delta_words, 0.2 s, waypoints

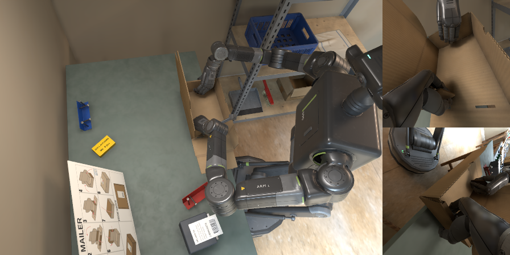R 141 1121 826, -54 82 20, 20 35 -91, 28, tips 15 26 124, 21 69 126, 4 70 125, -12 67 121, -27 70 109. L 158 1144 583, 8 100 0, 56 -5 -83, 0, tips 14 -32 123, 20 -44 123, 5 -45 123, -12 -46 120, -27 -48 109. Base. Camera 1960, 8 88 46, 100 -9 0

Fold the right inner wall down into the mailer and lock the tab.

R left 2 tipaway 0 close 10t500505500i500495500m500496500r500496501l499496500 L right 1 down 14 near 5 tipright 1t505475490i499512494m500506498r500501499l500500500 B500500500
